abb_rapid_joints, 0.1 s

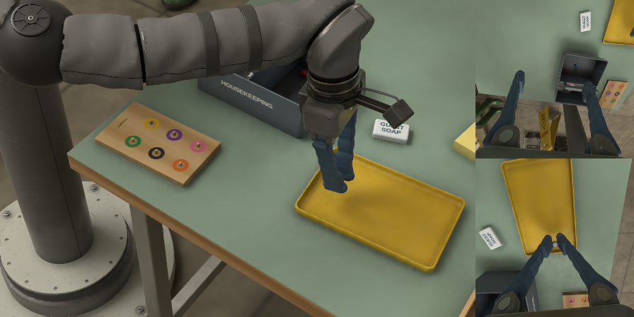R joints 72 10 -75 55 94 -99 74, 695 -74 52, 16 0 -99, 0 -100 0, 9. L joints 86 36 -77 90 130 -125 89, 576 191 206, 0 0 -100, -12 -99 0, 124. Camera 885 -721 820, -32 59 -74, 88 48 1
T_ROB_R: MoveAbsJ [72.5,10.3,-75.1,54.9,93.7,-99.5,73.7], vmax, fine, tool0;
T_ROB_R: g_MoveTo 9.0;
T_ROB_L: MoveAbsJ [85.7,36.2,-77.3,89.7,130.0,-124.6,89.5], vmax, fine, tool0;
T_ROB_L: g_MoveTo 124.0;

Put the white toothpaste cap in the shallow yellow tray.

T_ROB_R: MoveAbsJ [71.0,7.4,-74.9,48.1,89.6,-94.1,67.1], vmax, fine, tool0;
T_ROB_R: g_MoveTo 0.0;
T_ROB_L: MoveAbsJ [85.7,36.2,-77.3,89.7,130.0,-124.6,89.4], vmax, fine, tool0;
